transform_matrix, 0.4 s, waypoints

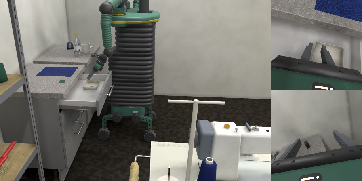R 255 -387 1041, 99 -10 -7, -10 -99 -13, 110. L 259 512 790, 60 0 -80, 0 -100 0, 30. Base. Camera -241 2462 1557, 6 -91 -41, -100 -7 1
right matrix: 0.058 -0.104 0.993 0.255 -0.132 -0.987 -0.095 -0.387 0.990 -0.126 -0.071 1.041; gripper: 0.110
left matrix: 0.797 0.000 0.604 0.259 0.001 -1.000 -0.001 0.512 0.604 0.001 -0.797 0.790; gripper: 0.030
base: 0.000 0.000 0.000

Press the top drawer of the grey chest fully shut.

right matrix: 0.058 -0.103 0.993 0.255 -0.133 -0.987 -0.095 -0.387 0.989 -0.126 -0.071 1.040
left matrix: 0.780 0.055 0.624 0.198 0.043 -0.998 0.034 0.482 0.624 0.001 -0.781 0.805; gripper: 0.000
